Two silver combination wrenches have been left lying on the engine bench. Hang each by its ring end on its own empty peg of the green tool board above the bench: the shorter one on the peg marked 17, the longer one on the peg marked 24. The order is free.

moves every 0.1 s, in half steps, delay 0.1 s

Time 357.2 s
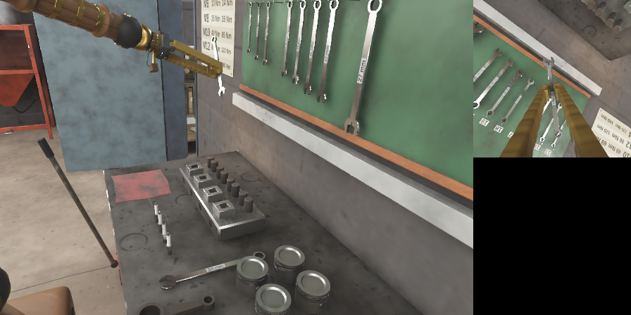C525 R487546543582538543443559557012

R548460522536514504500
R548464522536514504500
R548462522536514504500
R550464524536512504500
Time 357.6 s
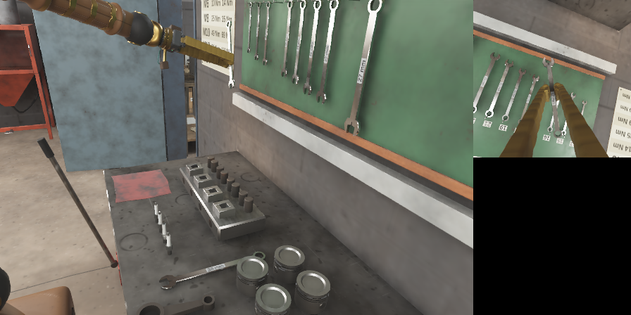C525 R497537547585530543448538576012

R551464525538512503500
R554464524538510503500
R560464526533510502500
R563464529529508501500
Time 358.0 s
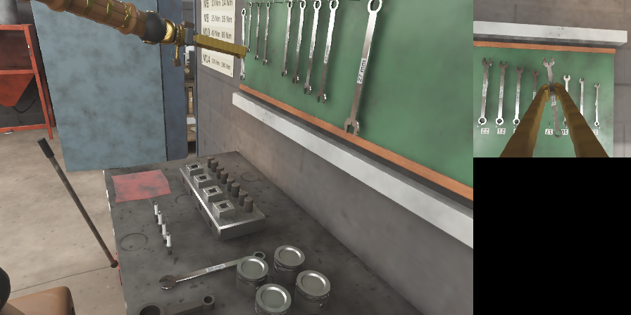C525 R509530553588522543453514587012

R562468530522506501500
R560470526516506499500
R551478522510504497500
R537484517
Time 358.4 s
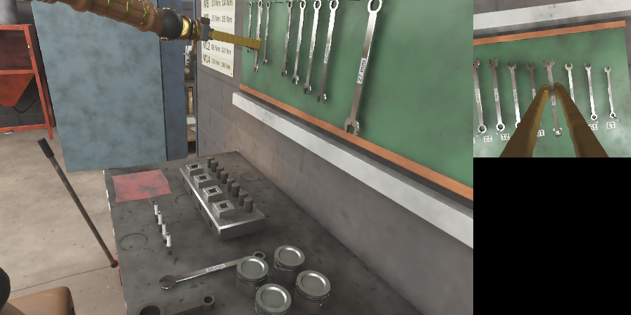C525 R522524559589518541458501591012

R520490510
R509494504
R503496502501502498500
hold
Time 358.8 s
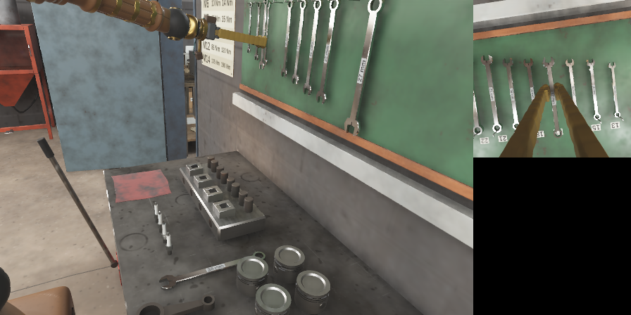C525 R526522561590516541458501591012

hold
hold
R509498501
R516498505500498497500
R524498508
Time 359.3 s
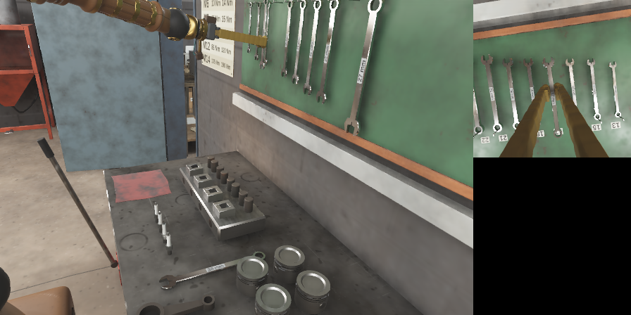C525 R526522561590515541459500591012

R526498509
R525498510
R525498510
R525498510
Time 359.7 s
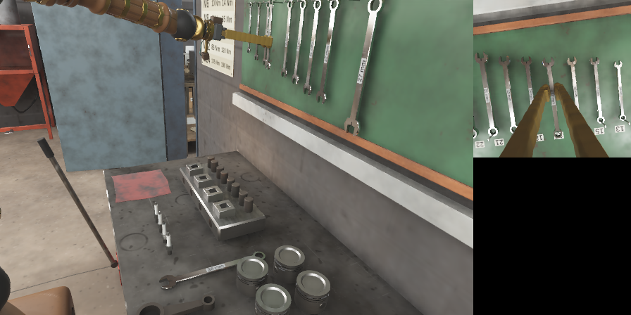C525 R531522563590515541458501591012

R523500512
R520502510
R515506506
R508510503
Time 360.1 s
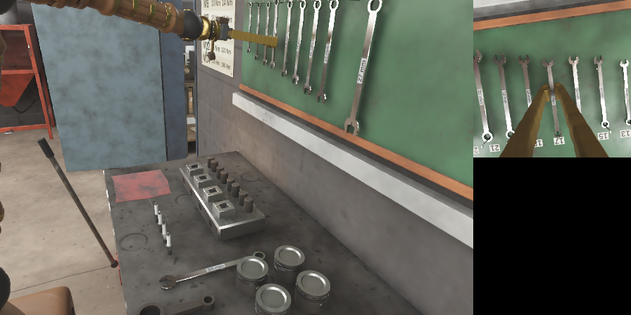C525 R537522566590515541458501591012

R502510501
R500506500
hold
hold
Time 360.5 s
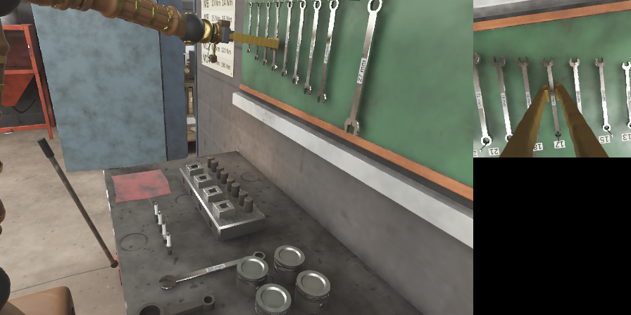C525 R538524566590514541458501591012

R500500500500500500524
hold
hold
hold
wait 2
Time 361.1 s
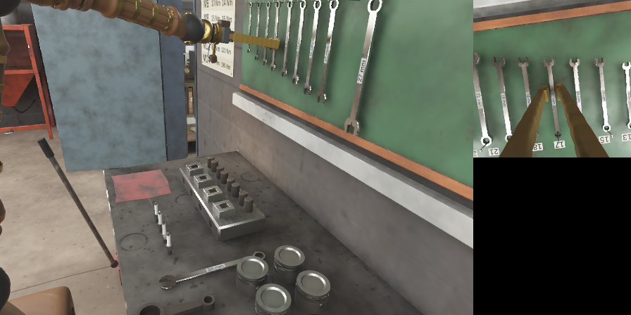C525 R538524566590514541458501591023

hold
hold
hold
hold
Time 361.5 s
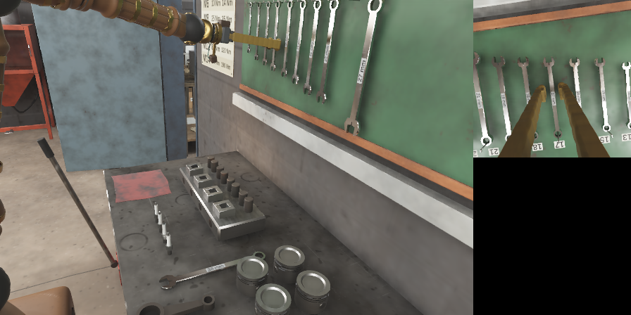C525 R538524566590514541458501591036

R483500493499500502506
R466502483
R446504468497498500500
R433510459498496503500
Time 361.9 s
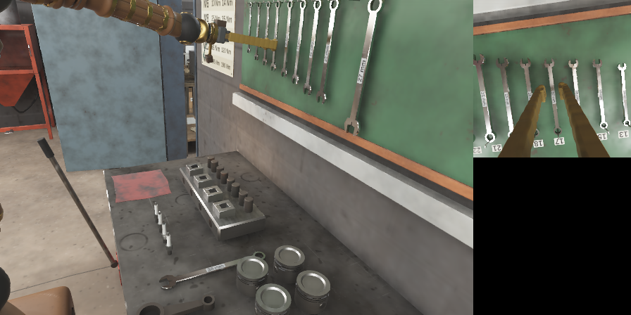C525 R533525564590515542458501591040

R430516447501498508500
R437524437506502512500
R447532430511506518500
R457536427516508522500
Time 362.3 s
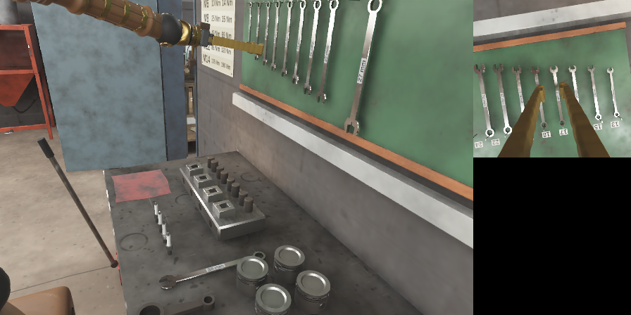C525 R519529552589518542457496590042

R464538427521510525500
R468538428524512528500
R470536429524514528500
R474538430524516528500
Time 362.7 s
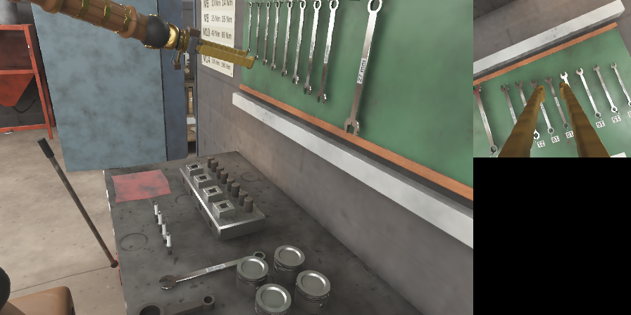C525 R511537536588527540466474591042

R477540429524518528500
R480540429524518528500
R482540430526518526500
R483540431526518526500
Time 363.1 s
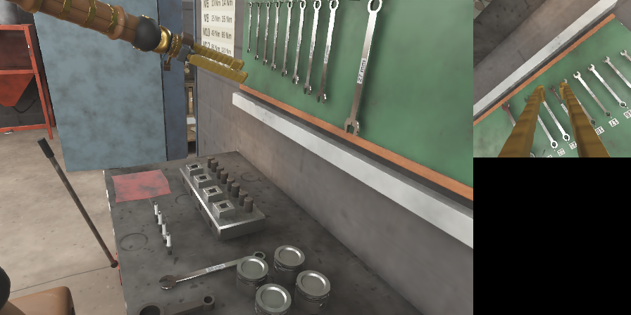C525 R507545521586536536484452586042

R485542432524520525500
R485542432524520525500
R487540433524520525500
R488542435525522523500
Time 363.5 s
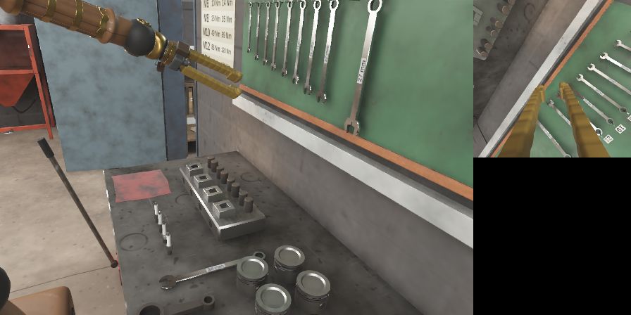C525 R503554506584544532505435576042

R488542435524524522500
R488544435524524522500
R489544437524524522500
R489544437524524522500
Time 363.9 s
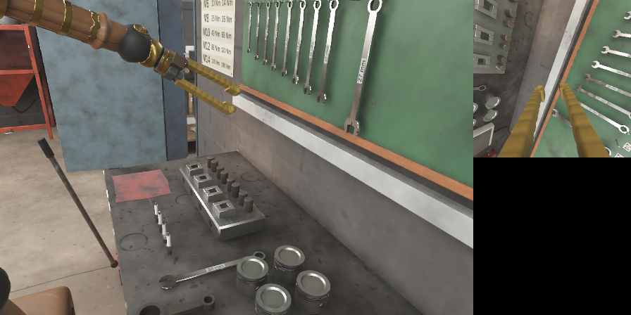C525 R501563492581552528527425560042

R487544439522524521500
R489544440522524521500
R491546441523526519500
R491544441523526519500
